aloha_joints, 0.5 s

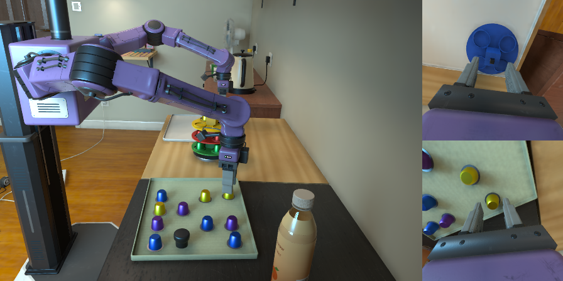R joints 111 47 47 78 88 80 -163, 579 -353 44, 0 0 -100, 31 95 0, 42. L joints 113 31 44 66 -33 -83 41, 624 288 88, 0 0 -100, 7 100 0, 56. Torso joints 647. Base. Camera 457 -1099 490, 8 92 -38, 100 -7 3
[1.974, 0.550, 0.775, 1.156, -0.572, -1.455, 0.710, 0.59, 1.936, 0.819, 0.829, 1.362, 1.535, 1.398, -2.847, 0.45, 0.647, 0.000, 0.000, 0.000]

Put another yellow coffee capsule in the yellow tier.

[1.974, 0.549, 0.775, 1.155, -0.572, -1.455, 0.709, 0.59, 1.900, 0.813, 0.833, 1.351, 1.538, 1.363, -2.833, 0.45, 0.647, 0.000, 0.000, 0.000]
